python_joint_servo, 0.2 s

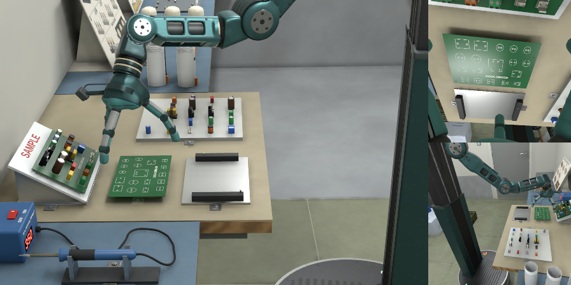R joints -28 37 60 30 -70 130, 537 300 80, -1 0 -100, -28 -96 0, 148, tips 0 -100 143, 86 50 143, -86 50 143. Torso joints 742. Base. Camera 115 1656 749, 15 -89 -43, -99 -16 -2
arm.servo_j([-0.485, 0.641, 1.051, 0.521, -1.217, 2.276])
arm.gripper.move(0.148)
arm.move_thumb(0.000, -0.100, 0.143)
arm.move_index(0.086, 0.050, 0.143)
arm.move_middle(-0.086, 0.050, 0.143)
torso.move(0.742)
base.move(0.000, 0.000, 0.000)

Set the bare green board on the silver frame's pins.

arm.servo_j([-0.524, 0.648, 0.986, 0.470, -1.076, 2.332])
